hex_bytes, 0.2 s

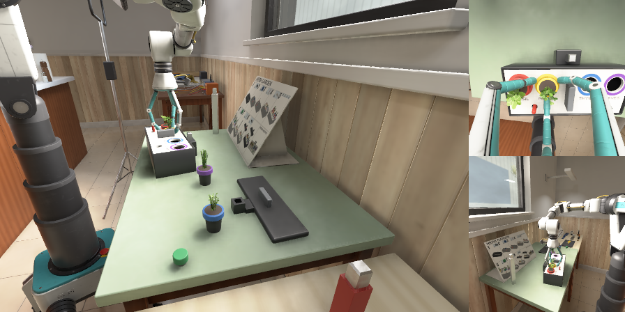R -245 268 840, 0 100 -2, -10 -2 -99, 52, tips 0 -32 199, 28 16 200, -28 16 200. Base. Camera 362, 0 41 91, 100 -1 0

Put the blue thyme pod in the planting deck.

80280A674800800800A878007B28018288278007BD81F801800800800
